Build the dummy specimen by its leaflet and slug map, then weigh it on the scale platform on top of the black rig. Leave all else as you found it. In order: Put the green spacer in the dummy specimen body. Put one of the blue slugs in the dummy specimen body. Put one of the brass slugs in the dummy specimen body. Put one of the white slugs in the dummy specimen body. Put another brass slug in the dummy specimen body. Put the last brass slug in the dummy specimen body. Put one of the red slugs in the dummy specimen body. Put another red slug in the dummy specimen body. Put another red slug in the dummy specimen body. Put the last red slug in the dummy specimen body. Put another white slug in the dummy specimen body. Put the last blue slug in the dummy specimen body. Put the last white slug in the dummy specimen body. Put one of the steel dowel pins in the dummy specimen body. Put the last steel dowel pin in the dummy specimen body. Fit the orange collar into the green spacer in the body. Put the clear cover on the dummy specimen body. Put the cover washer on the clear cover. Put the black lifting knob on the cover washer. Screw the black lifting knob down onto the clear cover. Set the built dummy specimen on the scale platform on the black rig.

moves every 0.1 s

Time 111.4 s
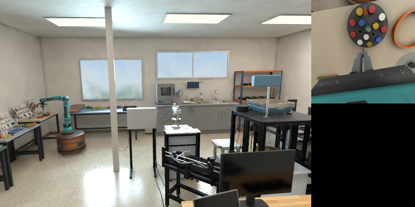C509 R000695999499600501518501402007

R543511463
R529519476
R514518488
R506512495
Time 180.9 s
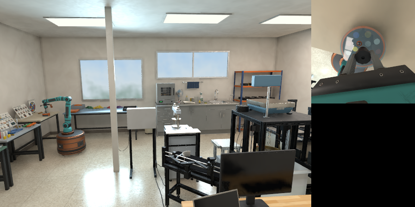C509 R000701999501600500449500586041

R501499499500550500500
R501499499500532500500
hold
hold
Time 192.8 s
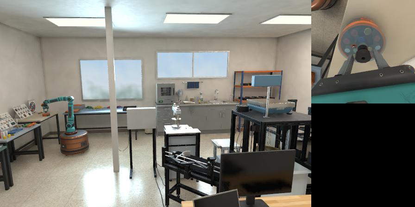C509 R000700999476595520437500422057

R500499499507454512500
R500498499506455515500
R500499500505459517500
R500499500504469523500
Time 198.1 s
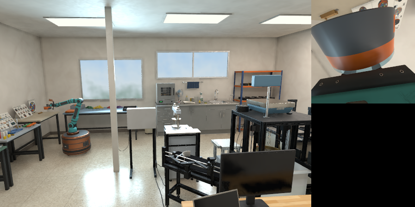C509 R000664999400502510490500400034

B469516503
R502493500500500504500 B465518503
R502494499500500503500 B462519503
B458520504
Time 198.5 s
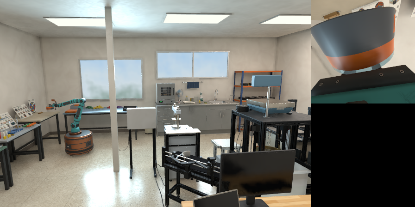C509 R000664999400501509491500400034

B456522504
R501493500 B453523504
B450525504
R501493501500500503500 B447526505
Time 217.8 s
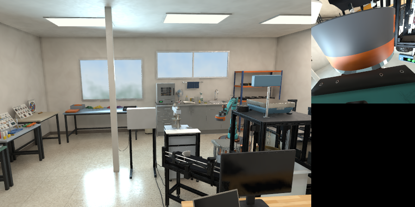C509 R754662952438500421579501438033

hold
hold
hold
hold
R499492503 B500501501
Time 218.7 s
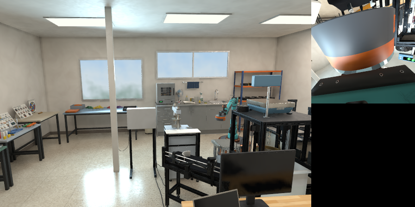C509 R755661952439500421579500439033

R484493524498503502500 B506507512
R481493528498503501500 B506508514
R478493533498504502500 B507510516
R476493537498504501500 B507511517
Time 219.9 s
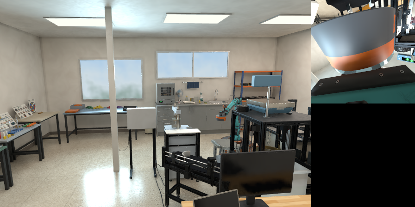C509 R756661950440500420580500440033

R464493552498507501500 B510515524
R466494551498507501500 B510514524
R466493550498506501500 B510513522
R467493549498506502500 B509513521
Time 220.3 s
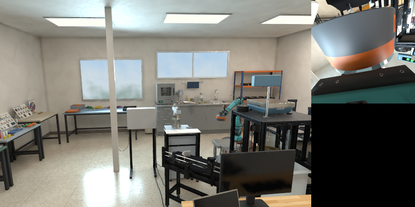C509 R756661950439500420580500439033

R469493546498505502500 B509513521
R471493543498505502500 B508512520
R473493540498505501500 B508511518
R474494537498505501500 B507510516
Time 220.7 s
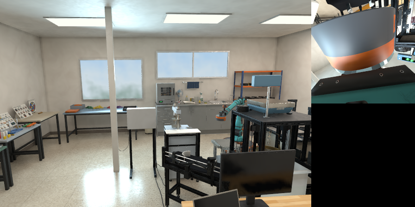C509 R756661950440500420580500440033

R477493534498504501500 B507509515
R481493529498504501500 B506508513
R484493525 B505507511
R487493520498503502500 B503505508
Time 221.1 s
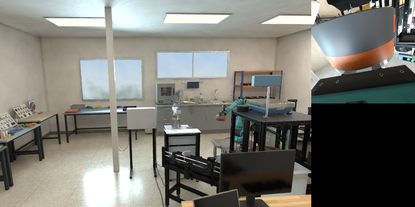C509 R755661951439500421579500439033

R491493516 B502503506
R493493511 B502502504
R497493508498501501500
R499493507 B501501501
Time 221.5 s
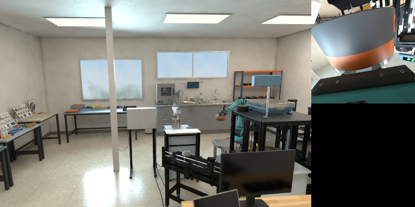C509 R754661952439500421579500439033

R500493509 B502502500
R501493510 B505504500
R500493511 B507505500
R500493512 B509506500
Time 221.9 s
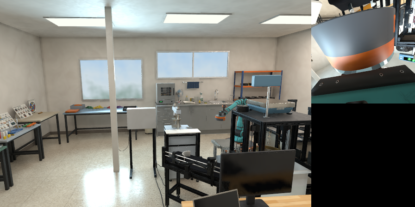C509 R754661952439500421579500439033

R499493515 B510508500
R499493518 B512509500
R499493519 B512509500
R499493521 B513509500
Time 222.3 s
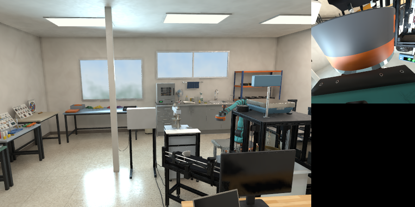C509 R754661951439500421579500439033

R499492521 B513510500
R500492521 B513510500
R500493520 B513509500
R499493520 B512509500
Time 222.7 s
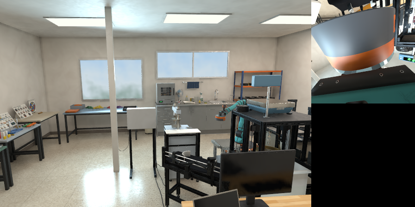C509 R754661951439500421579500439033

R499493518 B511508500
R499493515 B509507500
R500493513 B507505500
R500493510 B505504500
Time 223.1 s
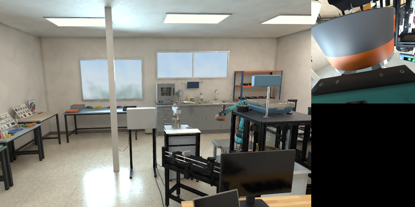C509 R754661952439500421579500439033

R501493507 B504503500
R501493505
hold
hold
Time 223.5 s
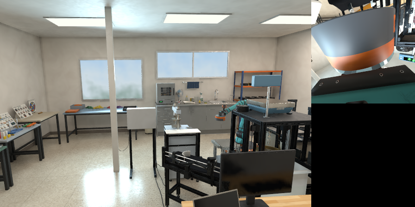C509 R754661952438500421579500438033

hold
hold
R507492494
R514489487
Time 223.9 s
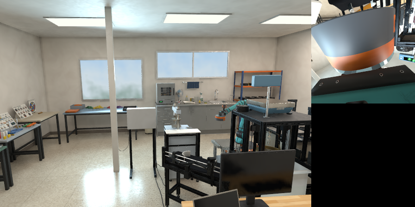C509 R754661952438500421579500438033

R524485477
R534481469498499501500
R543477461498498501500
R551475456
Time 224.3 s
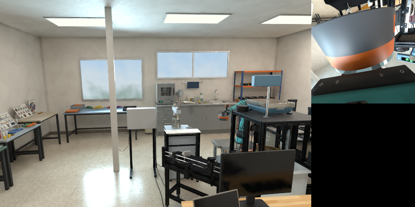C509 R764658942438500421579500438033

R556472454498497502500
R560471455
R560471458498497502500
R558471461498497502500
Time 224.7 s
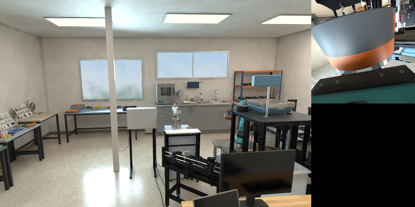C509 R782651927440500420580500440033

R556465464498496502500
R554458466498495502500
R551447468498493502500
R548438471498492502500
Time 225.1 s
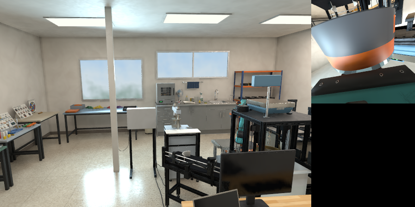C509 R798640916444501417583499444033

R545432473498491502500
R543428475498491503500
R542427476497491503500
R542427477497492503500
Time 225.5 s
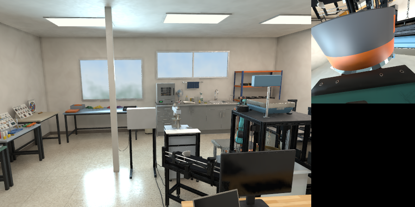C509 R810623909451501413587500451033

R542428478497492502500
R543428479497492502500
R543428480497491502500
R544428481497491502500
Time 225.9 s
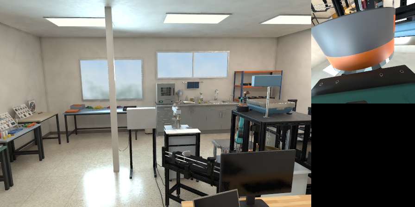C509 R825600901461501408592500461033

R544427483497491502500
R545427484497492502500
R545428485497492502500
R545428486497491502500
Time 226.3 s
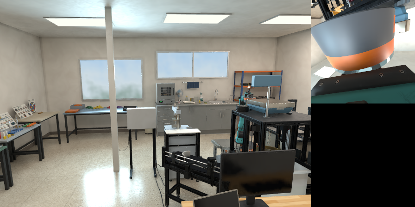C509 R839580895469502405595500469033

R545428486496491502500
R545428486496491502500
R543430479496491502500
R541435469497490502500
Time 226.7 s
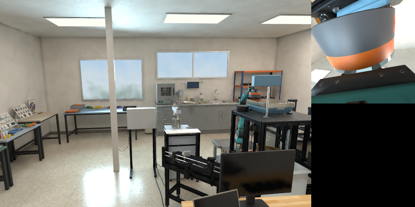C509 R853560889479502402598500479033

R532447454497489502500
R521462439496488501500
R508478429496489501500
R498491425496490501500
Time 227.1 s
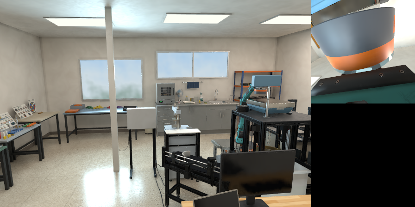C509 R860550870492501400600500492033

R492499424497492501500
R489503426497492501500
R488504426498492501500
R488504425498492501500
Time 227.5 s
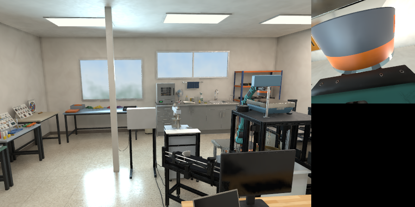C509 R858553846502501400600501502033

R488504427497492501500
R489503429497493501500
R490502438497493500500
R491501449497495500500
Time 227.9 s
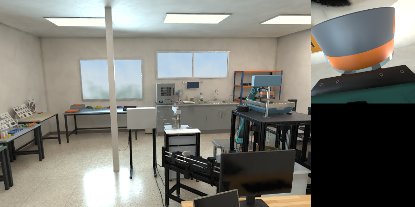C509 R855556824510502401599501510033

R492501463497496500500
R494502477
R496503489497499500500
R498504496
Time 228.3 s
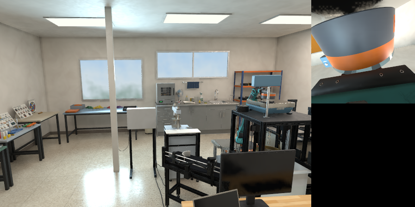C509 R854559815513501401599501513033

R499505500
R499507502
R499505503
hold
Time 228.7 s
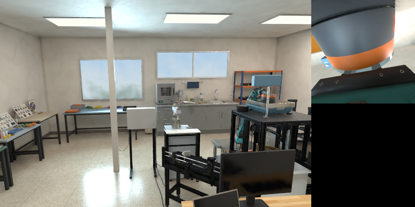C509 R853562815513500401599501513033

hold
hold
hold
R500501501500499500524
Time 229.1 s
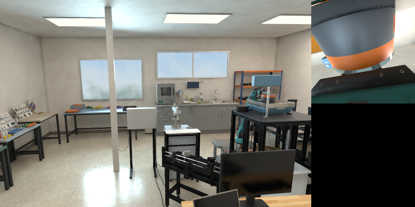C509 R853562815513500401599500513033

hold
hold
R497500500500500500500
R497500502
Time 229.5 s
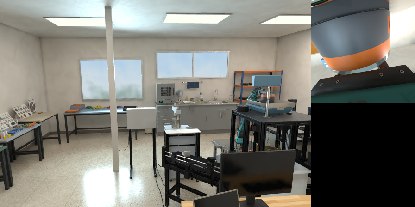C509 R854562815514500401599500514057

R497499511
R495498523
R493496540
R492495552
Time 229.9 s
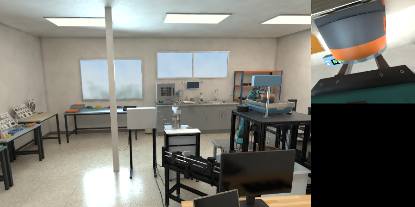C509 R852562823513500401599500513057

R491494561
R490494566
R490493568
R490493568
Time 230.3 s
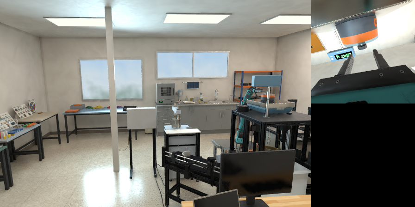C509 R850560843513499401599500513057

R490493566
R492493561
R493494550
R495496537
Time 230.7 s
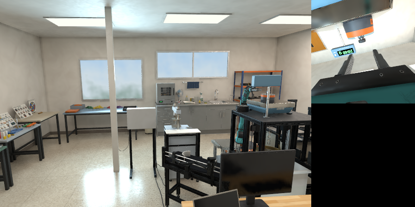C509 R847558861513499401599500513057

R497498522
hold
R500498505
hold
hold
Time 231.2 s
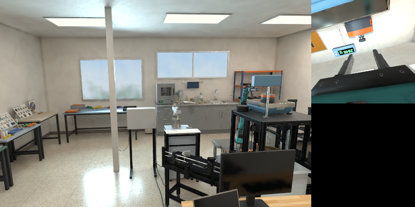C509 R846558864513500401599500513057

hold
hold
hold
R500500501
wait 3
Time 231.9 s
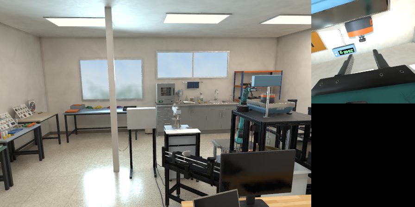C509 R846558864513500401599500513057

R501498502
hold
hold
hold
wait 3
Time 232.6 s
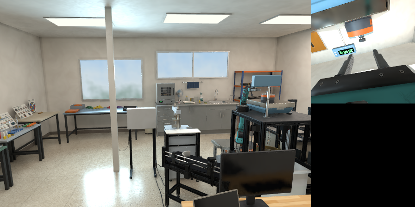C509 R847558864513500401599500513057

hold
hold
hold
hold
